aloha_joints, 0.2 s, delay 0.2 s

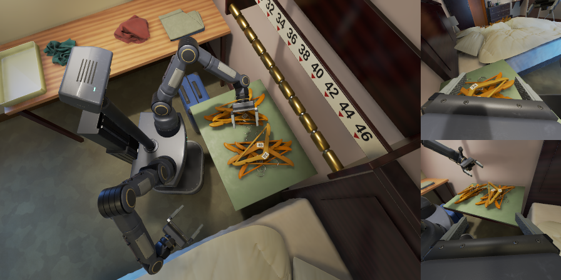R joints 73 2 -2 112 45 96 40, 264 -383 1017, 58 72 -38, 77 -64 -4, 110. L joints 8 32 2 94 53 63 45, 522 81 994, 14 -91 -40, -97 -3 -25, 110. Torso joints 452. Base. Camera 391 -331 1966, -5 32 -95, 100 3 -4
[0.141, 0.562, 0.037, 1.635, 0.929, 1.099, 0.783, 1.00, 1.279, 0.030, -0.043, 1.958, 0.778, 1.676, 0.705, 1.00, 0.452, 0.000, 0.000, 0.000]

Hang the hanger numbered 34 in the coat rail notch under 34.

[0.106, 0.653, 0.150, 1.629, 0.925, 0.768, 0.920, 1.00, 1.279, 0.030, -0.043, 1.958, 0.777, 1.676, 0.705, 1.00, 0.452, 0.000, 0.000, 0.000]
